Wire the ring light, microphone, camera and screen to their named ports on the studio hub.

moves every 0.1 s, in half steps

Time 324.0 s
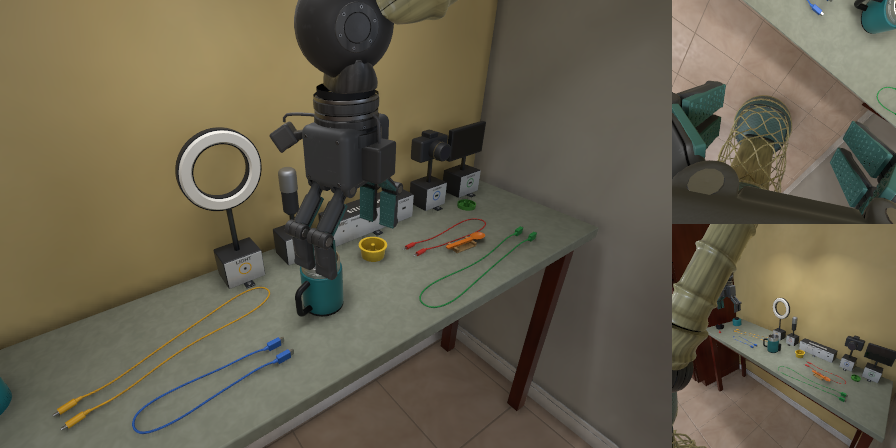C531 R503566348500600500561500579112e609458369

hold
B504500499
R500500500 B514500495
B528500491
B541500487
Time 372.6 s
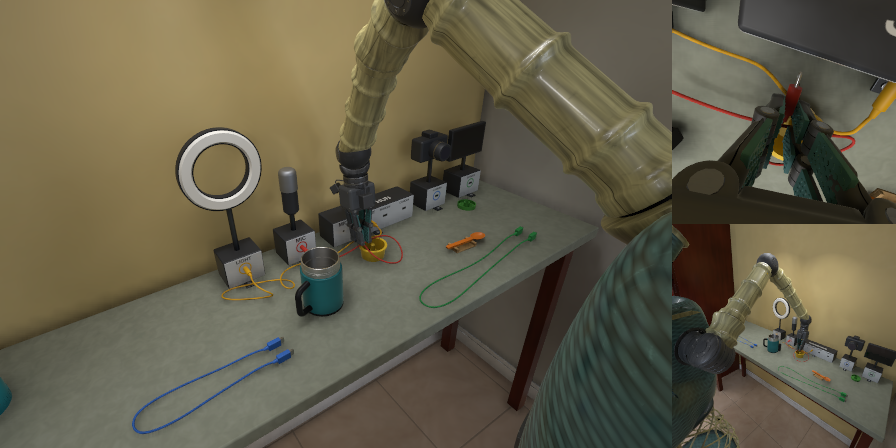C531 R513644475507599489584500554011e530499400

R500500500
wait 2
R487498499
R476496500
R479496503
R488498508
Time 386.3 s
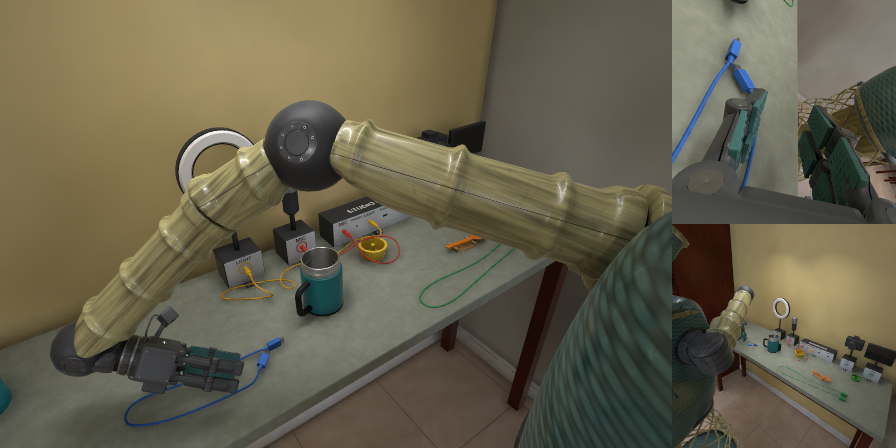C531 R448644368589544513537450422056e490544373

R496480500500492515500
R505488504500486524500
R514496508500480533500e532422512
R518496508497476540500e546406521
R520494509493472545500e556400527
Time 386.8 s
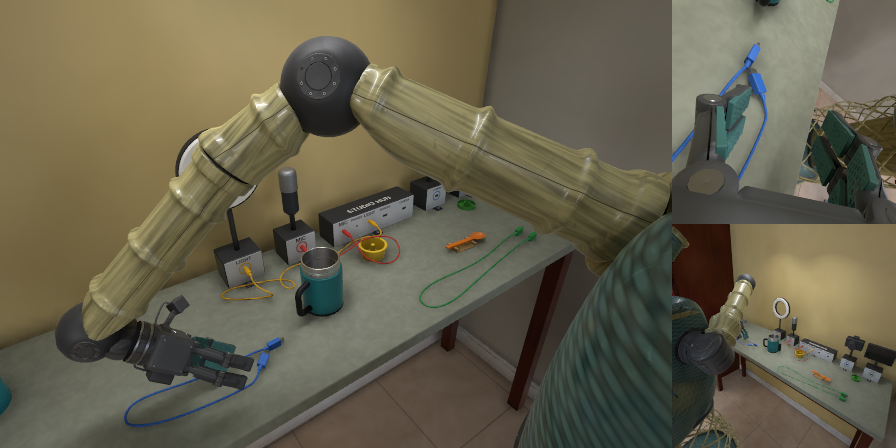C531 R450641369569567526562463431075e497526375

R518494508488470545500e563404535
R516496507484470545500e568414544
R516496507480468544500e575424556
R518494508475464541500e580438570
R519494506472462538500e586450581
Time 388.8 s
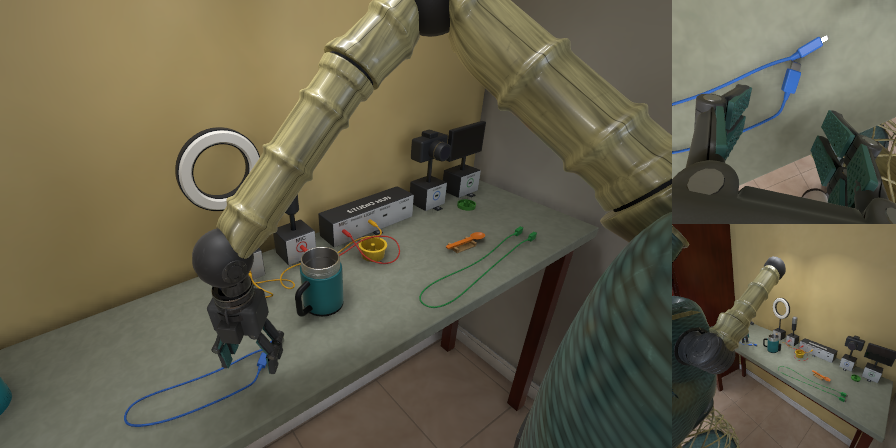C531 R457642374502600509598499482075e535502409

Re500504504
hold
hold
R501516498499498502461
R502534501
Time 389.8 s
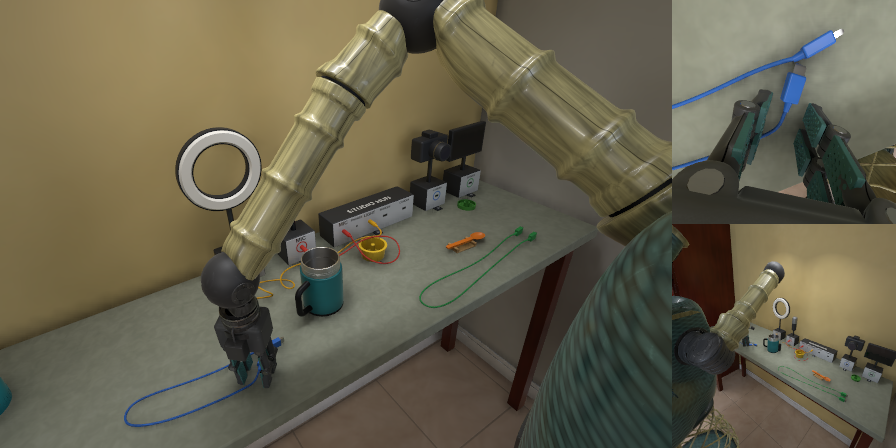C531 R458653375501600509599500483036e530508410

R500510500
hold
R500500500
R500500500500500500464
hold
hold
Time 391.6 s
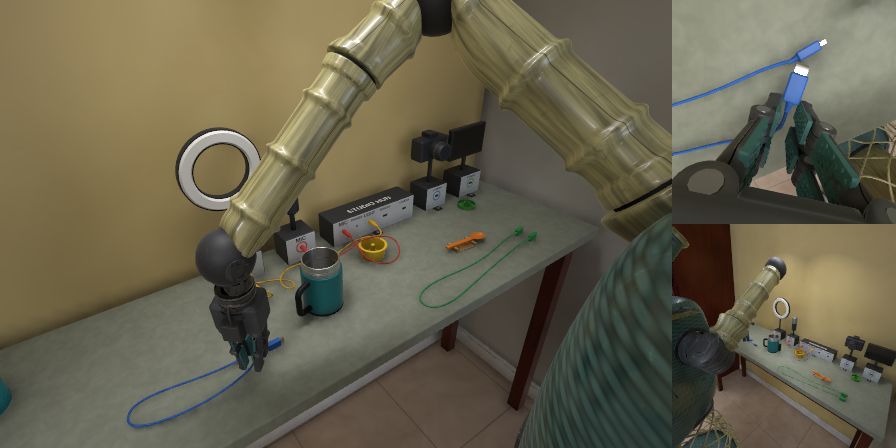C531 R458641375501600509599500483016e536502410

hold
hold
B500500499
B495500489
B486500472
R504496500 B478501455
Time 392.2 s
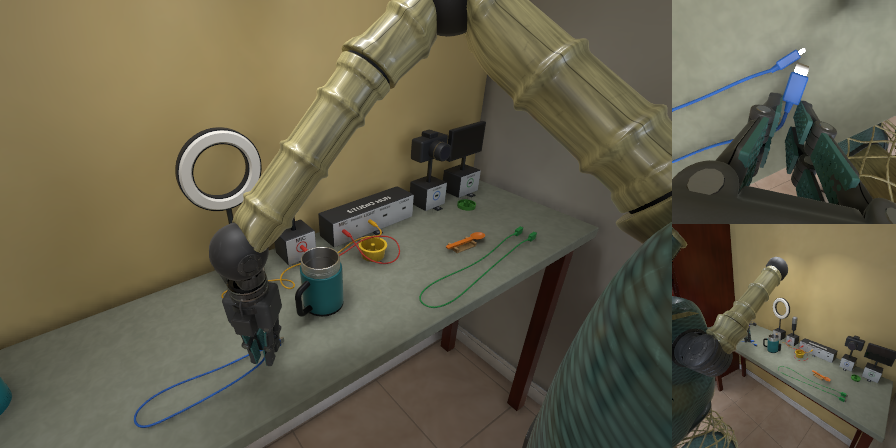C531 R466641379502600509597500477016e542502410

R509494499 B474501444
B472501442
B474501447
B479501458
B488500476
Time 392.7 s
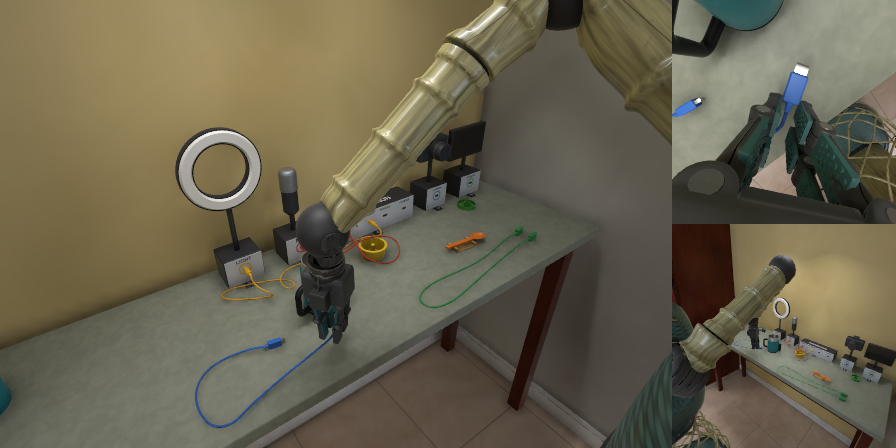C531 R494641389503600508592501460016e578502406

R496502501
R492504501
hold
hold
hold
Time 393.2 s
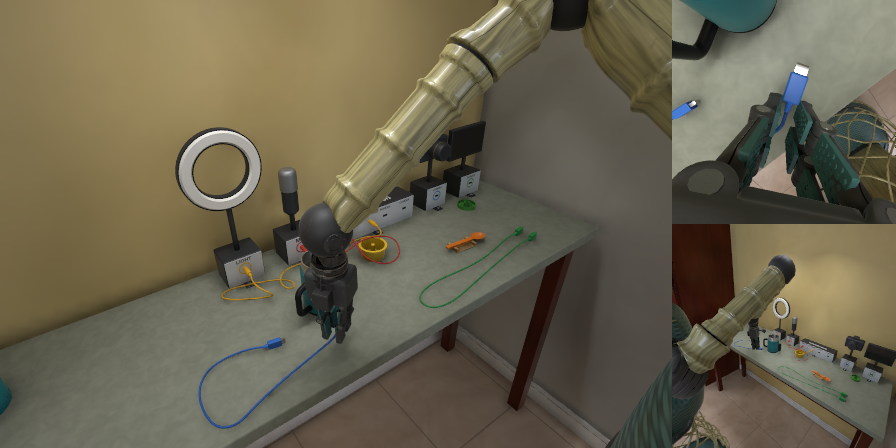C531 R496641390503600508591500459016e580502405

hold
hold
hold
hold
R500486500500498500500
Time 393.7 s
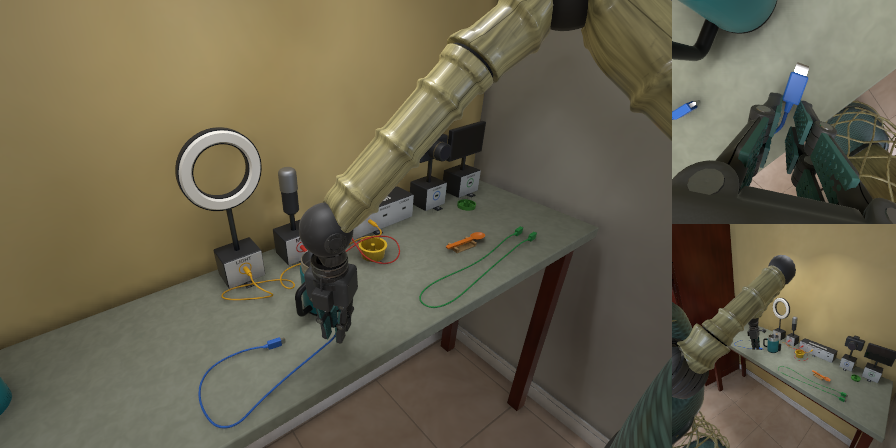C531 R496641390503600508591500459016e580502405

R504472503500496500500
R515452507500492500500e538478503
R530442516500490500500e557474508
R551448532500488500500e578476516
R574466542500484498500e591484525
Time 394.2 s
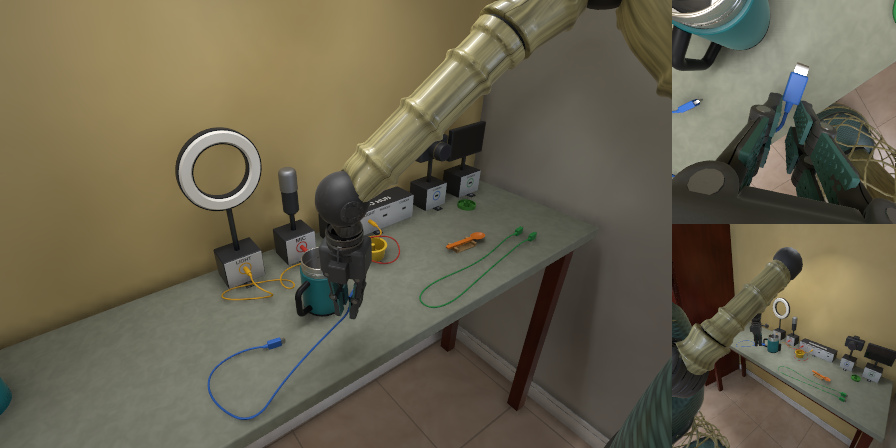C531 R504628395502600509595501468016e592496406

R586486552500484498500e595492527
R592502555500486498500e594500529
R593506558500488498500e597504526
R595502558500488498500e602504523
R595496558502488498500e605504517
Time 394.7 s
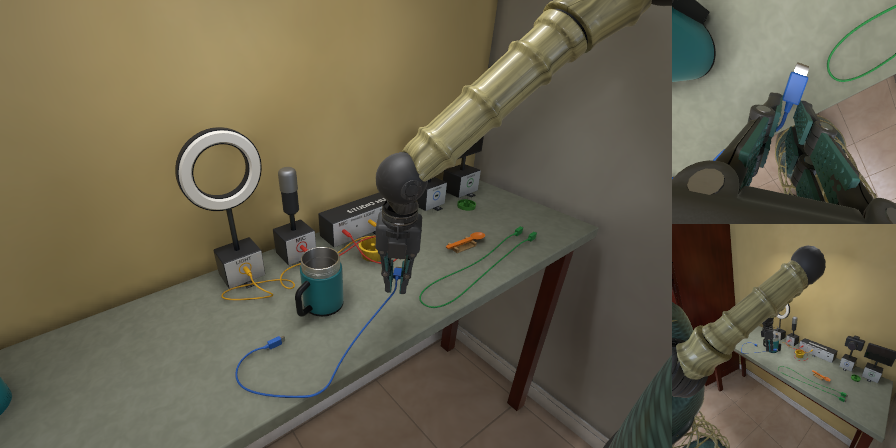C531 R529628410501600509598500481016e620496414

R593492560502488500500e608506511
R593488560500488500500e613508506
R593486560500488498500e613512504
R593484560502488498500e612516498
R591482559502488498500e611518494
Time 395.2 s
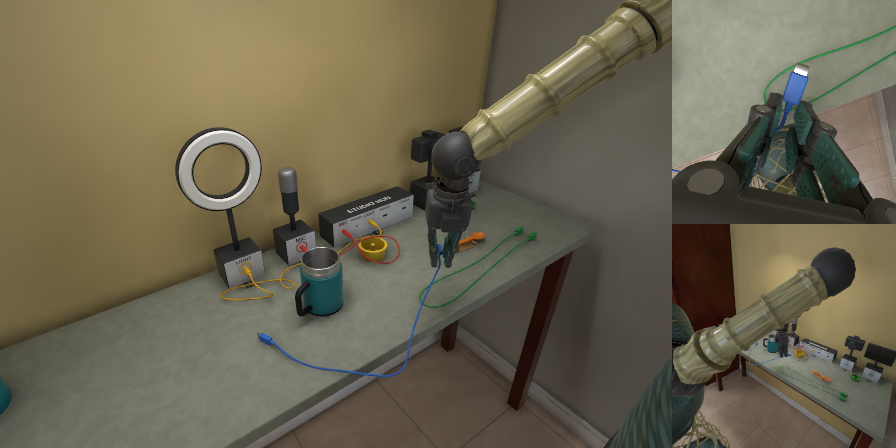C531 R552625424500600510600501491016e651499415

R591478559500488498500e612522488
R591478561500486498500e610526486
R591478561502486498500e607530481
R591476561502488498500e604530476
R591474561500490498500e598534473
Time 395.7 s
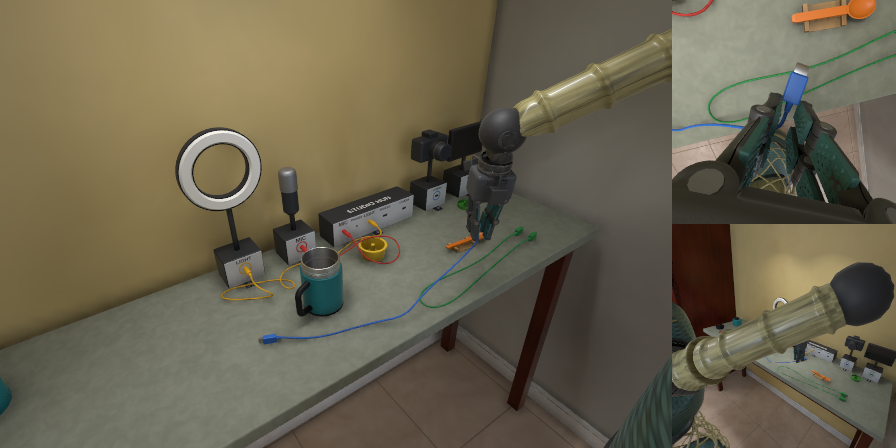C531 R580619442498600510600501505016e682507411

R589474561500488498500e594538472
R588474563502488498500e589540471
R588474565502488498500e580542472
R587476567501486496500e572544474
R585478570501486496500e563544477
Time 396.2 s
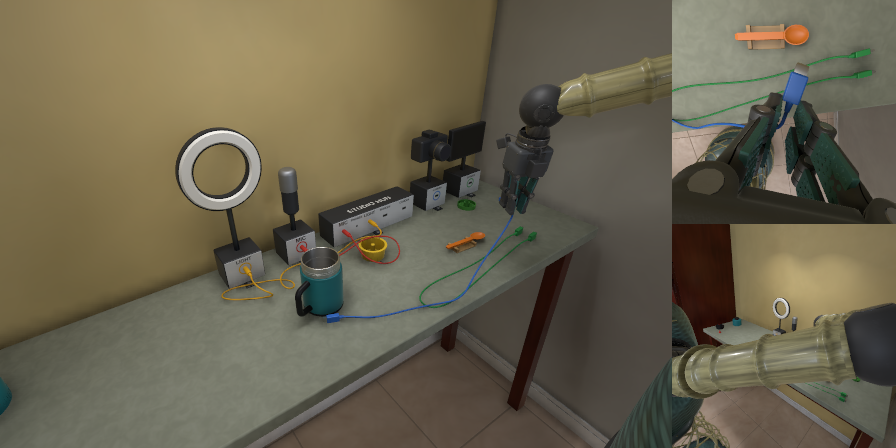C531 R604613459497600509598501517016e707520403

R580478575502486498500e550540481
R575480581502484498500e539536487
R565484587502484498500e521528496
R554488593502482498500e501514506
R529498599502482498500e476500522
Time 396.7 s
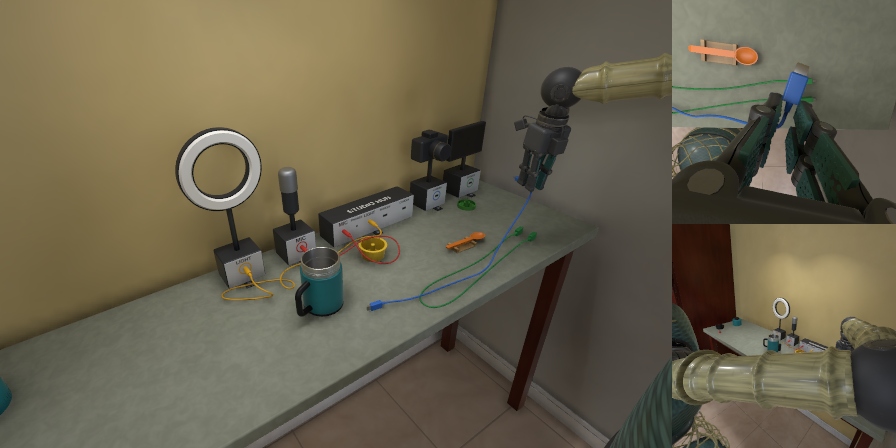C531 R621610482495599509594501533016e715529401

R501508598502482498500e450492540
R465520591502482498500
R438528582502484500500
R421536575504486501500e401490561
R416542568504488501500e402504559
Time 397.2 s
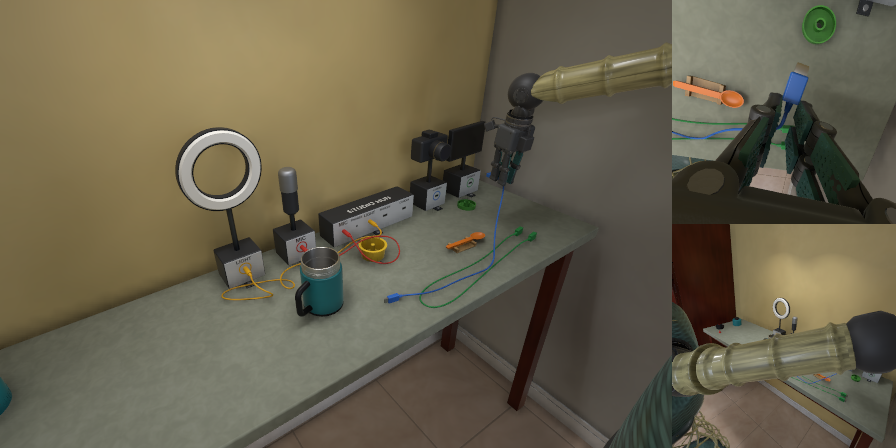C531 R612617503495600508589501545016e695526415

R421550565504486501500e405514556
R428558558502486502500e413524551
R445564543502488502500e434530541
R462568528504490501500e454532530
R474570522504492501500e463534526
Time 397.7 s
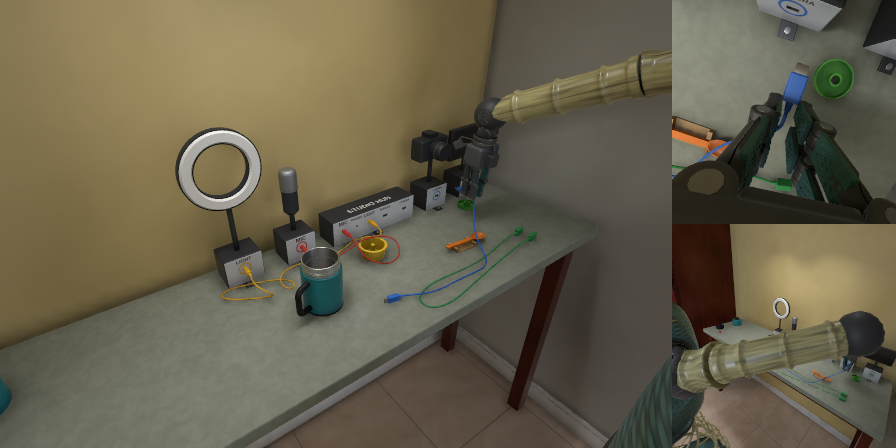C531 R597635517494599509583500556016e675533427

R475566524502494502500e463536526
R475548524e466530520
R480528519
R488510508
hold
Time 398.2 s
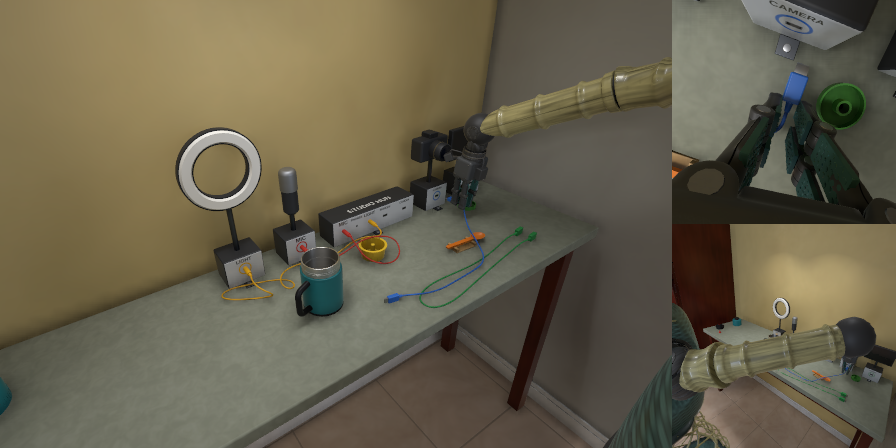C531 R593645522493599509582501558016e667539432

hold
hold
hold
hold
R498496498
hold
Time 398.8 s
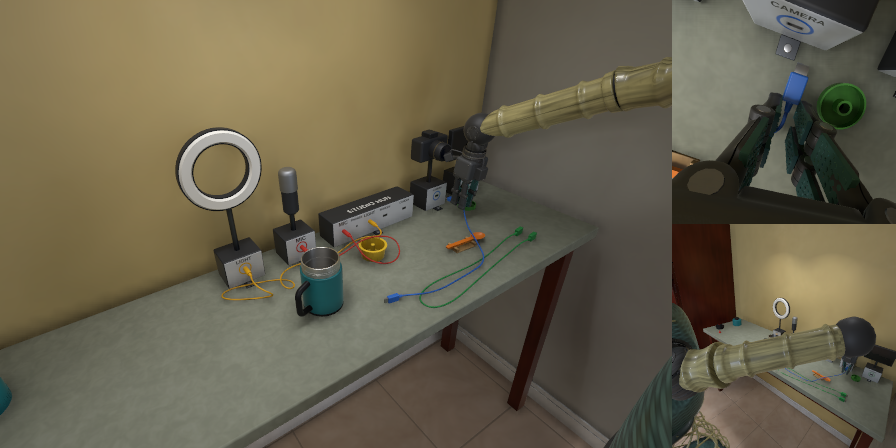C531 R593645521493599509582501558016e667539432

hold
hold
R486500501502500500500
R473500505504498503500
R468500506506498503500
R470500507506500503500
